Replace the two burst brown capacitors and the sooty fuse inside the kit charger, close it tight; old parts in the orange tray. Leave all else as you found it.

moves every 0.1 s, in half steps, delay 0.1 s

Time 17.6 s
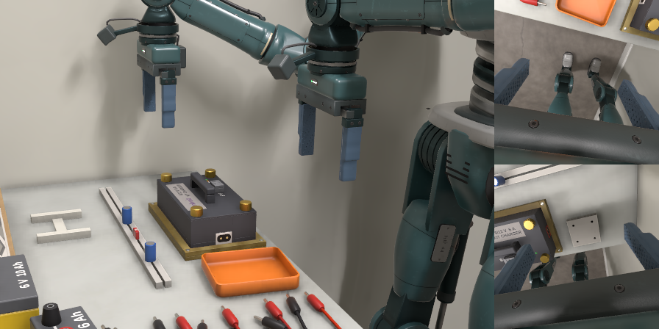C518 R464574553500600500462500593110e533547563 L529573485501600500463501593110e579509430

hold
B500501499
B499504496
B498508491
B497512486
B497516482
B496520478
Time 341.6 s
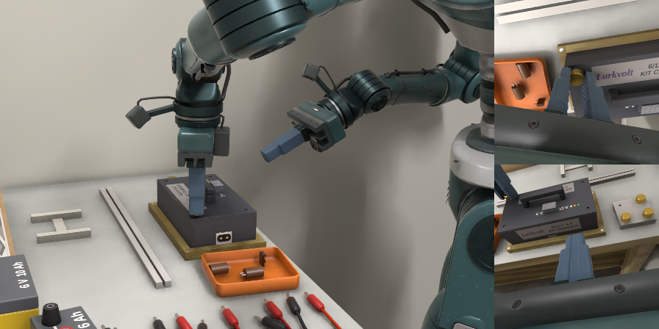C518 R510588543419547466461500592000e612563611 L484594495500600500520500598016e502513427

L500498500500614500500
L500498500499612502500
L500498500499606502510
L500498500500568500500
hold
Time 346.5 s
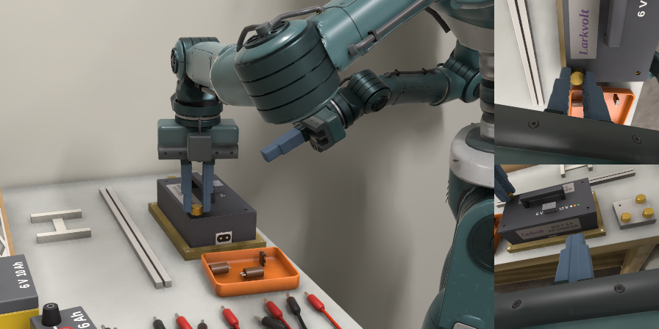C518 R510587543418547466461500592000e612563611 L484594495500600500599500514016e511529425

L500500500499588502500
L500500500499608502500
L500500500499610502500
L500500500499610502500
L500500500499610502500
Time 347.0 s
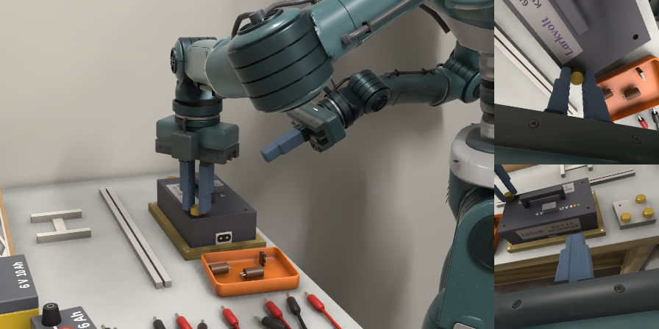C518 R510587543418547466461500592000e612563611 L484594495500600500579500439016e508526426

L500500500502610501500
L500500500502608501500
L500500500502610501500
L500500500502610501500e492482501
L500500500500610503500
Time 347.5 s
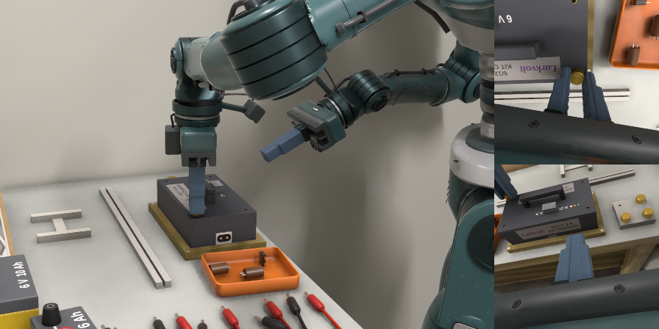C518 R510587543418547466461500592000e612563611 L484594495500600500491500400016e507522426

L500500500500608503500
L500500500500608500500
L500500500499610502500
L500500500499612502500
L500500500499610502500
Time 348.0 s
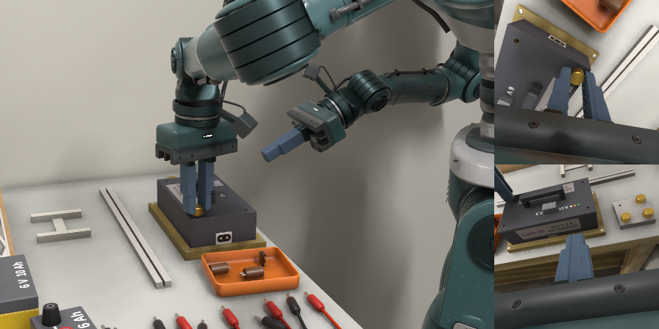C518 R510588543418547466461500592000e612563611 L484594495500600500412500453016e505520426

L500500500499608502500
L500500500499610502500
L500500500499610502500e493484499
L500500500500610503500
L500500500502610501500
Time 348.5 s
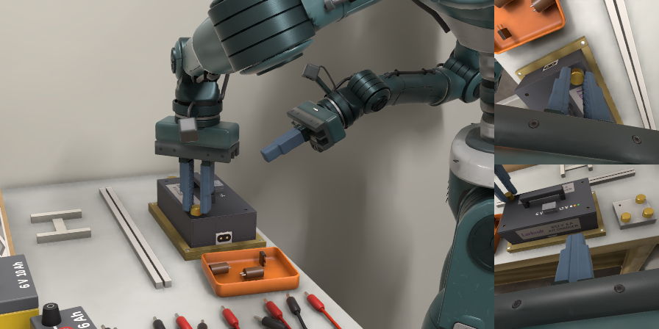C518 R510588543418547466461500592000e612563611 L484594495500600500413500549016e504517427

L500500500502608501500
L500500500500608503500
L500500500500610503500
L500500500502610501500
L500500500500610500500
